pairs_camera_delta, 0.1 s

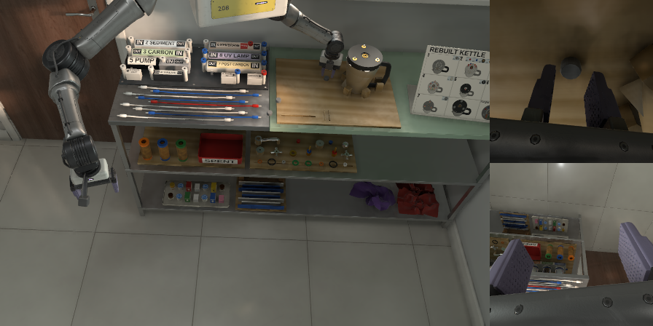R -426 75 1290, -2 60 80, -97 19 -17, 94. L 384 -419 2066, -2 59 81, 96 24 -14, 34. Base. Camera 1456, 2 -59 -80

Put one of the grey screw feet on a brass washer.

R: position x=+0 y=+0 z=+0 | L: position x=+0 y=+1 z=+2 | base forward=+0 left=+0 turn_left=+0.0
